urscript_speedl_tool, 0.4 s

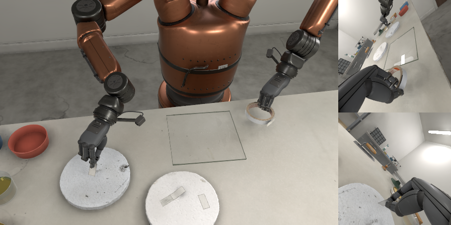R -196 621 407, -21 88 -43, -37 -48 -80, 0, tips 13 31 104, 15 38 104, 5 38 53, -8 36 46. L 314 642 653, -2 100 -2, 70 3 71, 1, tips 12 -31 104, 17 -46 105, 2 -44 104, -10 -46 102. Camera 697, 1 72 69, 100 -1 0

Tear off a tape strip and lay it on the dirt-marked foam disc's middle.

speedl(in_tool([-0.007, -0.032, 0.054, 0.25, 0.00, 0.00]), a=5) # right
rq_move(253) # right
set_thumb([0.000, 0.000, 0.000]) # right
set_index([0.000, 0.000, 0.000]) # right
set_middle([0.000, 0.000, 0.000]) # right
set_ring([0.000, 0.000, 0.000]) # right
speedl(in_tool([0.000, 0.001, 0.048, 0.00, 0.00, 0.00]), a=5) # left
rq_move(255) # left
set_thumb([0.000, 0.000, 0.000]) # left
set_index([0.000, 0.000, 0.000]) # left
set_middle([0.000, 0.000, 0.000]) # left
set_ring([0.000, 0.000, 0.000]) # left
